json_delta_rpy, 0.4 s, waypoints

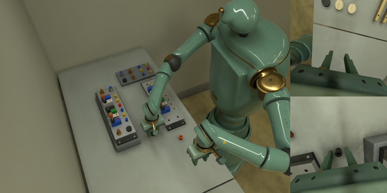R 540 80 818, 0 0 -100, 99 11 0, 37. L 424 367 982, 0 0 -100, 99 11 0, 36. Camera 722 759 1920, -15 -64 -75, -96 28 -5

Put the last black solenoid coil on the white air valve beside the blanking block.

{"right": {"position": {"x": -0.1, "y": -0.2, "z": 0.1}, "rotation": {"roll": 0.2, "pitch": -0.2, "yaw": -0.2}, "grip": 0.00}, "left": {"position": {"x": -0.4, "y": -0.1, "z": 0.5}, "rotation": {"roll": -0.1, "pitch": 0.1, "yaw": 0.4}}}
